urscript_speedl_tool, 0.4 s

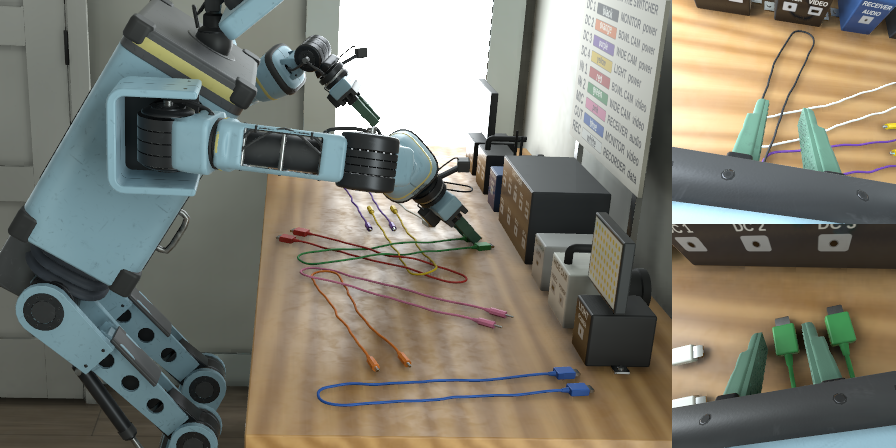R 292 664 1882, 66 71 25, 35 1 -94, 35. L 109 532 2292, 71 70 -9, -11 -2 -99, 30. Base. Camera 679, 1 33 94, 100 -4 0

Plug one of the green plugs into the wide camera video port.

speedl(in_tool([-0.002, 0.000, 0.002, 0.00, 0.00, 0.00]), a=5) # right
rq_move(255) # right
speedl(in_tool([0.000, 0.000, 0.000, 0.00, 0.00, 0.00]), a=5) # left
rq_move(186) # left
set_base([0.000, 0.000, 0.000])
